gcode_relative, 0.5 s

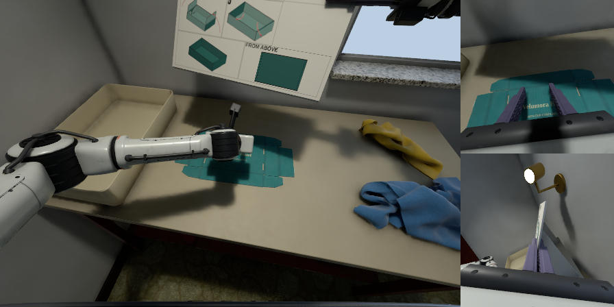R 635 -208 432, 38 92 -8, 78 -37 -51, 3. L 598 -11 43, 71 -9 -70, -13 -99 0, 60. Base. Head 0 50. Camera 147 0 519, 64 0 -77, 0 -100 0

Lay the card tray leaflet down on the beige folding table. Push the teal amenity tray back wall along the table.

T1 G91 G1 X0.0 Y0.0 Z0.0 A0.0 B0.0 C0.0 S0.0
T2 G91 G1 X79.8 Y-20.7 Z-14.2 A-0.6 B-3.8 C-0.4 S59.7
